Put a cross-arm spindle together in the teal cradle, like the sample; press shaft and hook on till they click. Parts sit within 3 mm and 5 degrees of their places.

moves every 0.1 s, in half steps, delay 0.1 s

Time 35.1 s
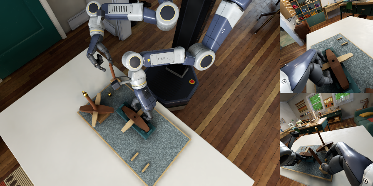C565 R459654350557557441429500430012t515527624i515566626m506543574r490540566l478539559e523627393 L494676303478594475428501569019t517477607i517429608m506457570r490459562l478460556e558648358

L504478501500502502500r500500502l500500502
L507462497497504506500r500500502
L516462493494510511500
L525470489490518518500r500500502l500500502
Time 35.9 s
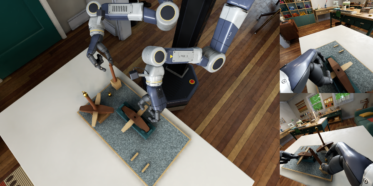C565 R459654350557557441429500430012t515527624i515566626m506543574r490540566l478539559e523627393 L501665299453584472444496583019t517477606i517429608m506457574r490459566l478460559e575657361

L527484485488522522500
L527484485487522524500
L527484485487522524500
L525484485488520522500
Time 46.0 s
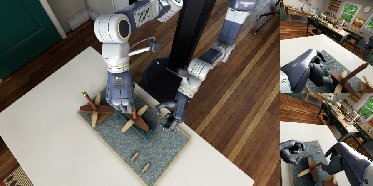C565 R489629295507600500498500400013t515527624i516567626m506543574r490541566l478539560e519606384 L511657291420557480475500597019t517477606i517429608m506457574r490459566l479460560e592665380

R504510489501496515500e498494498
R503518496
R500522502500500502500
R499518504
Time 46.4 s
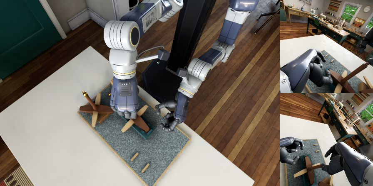C565 R489632293500600500499500400012t515528624i516567626m506543574r490541566l478539560e519606384 L511657291421557480475500597019t517477606i517429608m506457574r490459566l479460560e592665380

R501522504
R500528502
R500530502t501497501
Rt501496502
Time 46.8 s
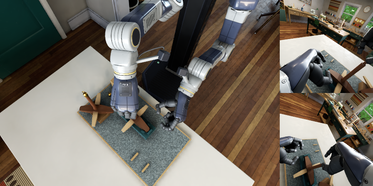C565 R489633293499600500499500400010t514530623i516567626m506543574r490541566l478539560e519607384 L512657292420557480475500597019t517477606i517429608m506457574r490459566l479460560e592665380

hold
Rt502495502
R500526502
R499518504t502494502
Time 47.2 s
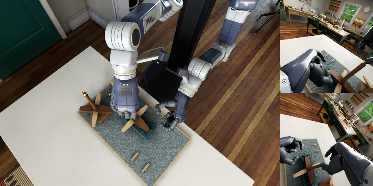C565 R489633293499600500499500400011t515530624i516567626m506543574r490541566l478539560e519606384 L511657292420557480475500597019t517477606i517429608m506457574r490459566l479460560e592665380

R501508504
R502498502t501494502
R501488504
R501478506
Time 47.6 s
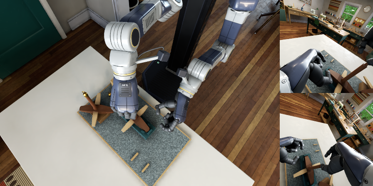C565 R489632293500600501500501400016t516524625i516567626m506543574r490541566l478539560e519606384 L511657291421557480475499597019t517477606i517429608m506457574r490459566l479460560e592665380

R501472504t499500500
R501480504t499503499
hold
hold
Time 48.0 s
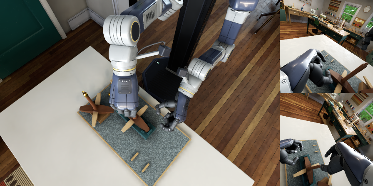C565 R489628293500600500500500400014t515526625i516567626m506543574r490541566l478539560e519604384 L511657291420557480475500597019t517477606i517429608m506457574r490459566l479460560e592665380

hold
Rt500501500
Rt499496501i500505501m500500505
Rt499485502i501517502m499504521
Rt499471501i504529501m498525543
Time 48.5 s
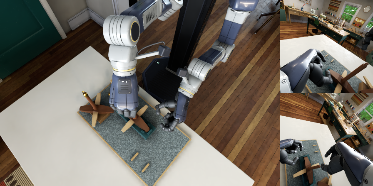C565 R489628293500600500499500400016t515525625i516569626m506543577r490541566l478539560e519604384 L511657291421557480475500597019t517477606i517429608m506457574r490459566l479460560e592665380

Rt500466498i507532498m497553545
Rt501475496i506523496m500558529
Ri505511497m502536509
Rm503518500
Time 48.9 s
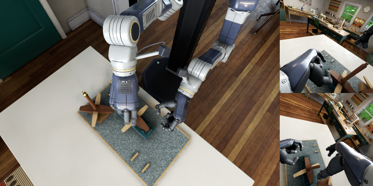C565 R489628293500600500499500400093t515491624i522602625m504596626r490541566l478539560e519604384 L511657291420557480475500597019t517477606i517429608m506457574r490459566l479460560e592665380

hold
Rt500499500
R497496506t500509501i500496500m500495500
R487484514t500517501i500488500m500488500
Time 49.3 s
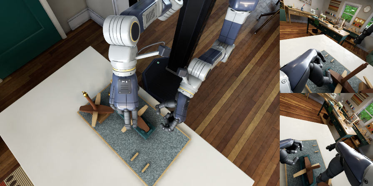C565 R489628293500600500500500400096t515488623i524604625m507606625r490541566l478539560e519604384 L511657291420557480475500597019t517477606i517429608m506457574r490459566l479460560e592665380

R473468525498498500500m500488500
R460452539498496500500t500512500m500488500
R447444551498496500500t500514500i500492499m500488500e489476494
R437450559498494500500t500515500i500488500m500488500
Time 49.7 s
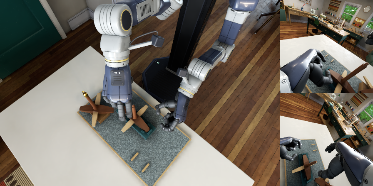C565 R482620299500600499501499400070t515506624i524591625m507591625r490541566l478539560e518601383 L511657291420557480475499597019t517477606i517429608m506457574r490459566l479460560e592665380

R434466567500494500500t500514500i500487500m500488500
R436496569500494500500t500510500i500488500m500488500
R437526569500494500500t500507500i500488500m500488500
R444550566500494500500t500499500i500499500m500499500
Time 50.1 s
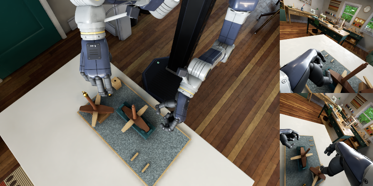C565 R468616313500600498506498400039t515522624i524576625m507576625r490541566l478539560e514604383 L511657291420557480475500597019t517477606i517429608m506457574r490459566l479460560e592665380

R454564560498494500500t500505499i500497500m500498499r500500498l501501498e488544508
R463576552t500499500m500499500r500499500l501500500e494546511
R471586543500496500500t500503500i500496500m500496500l501500500e495550513
R481592533500494500500t500500501m500498501r500500501l500500501e497550516
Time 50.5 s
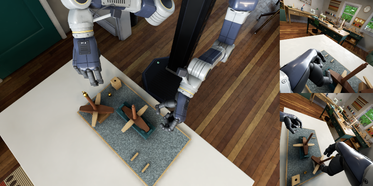C565 R458632325500600497510497401033t515524624i524572625m506572625r490540565l479539559e513615386 L511657291420557480475500597019t517477606i517429608m506457574r490459566l479460560e592665380

R491594523500494500500t500501500i500499500
R499596514498496500500t500506499i500497499m500497499r500501499l500500499
R506598509498496500500t500502500i500499500m500498500r501500500l501500500
R509594508498496500500t500505499i500497500m500497499r500500499l500500499
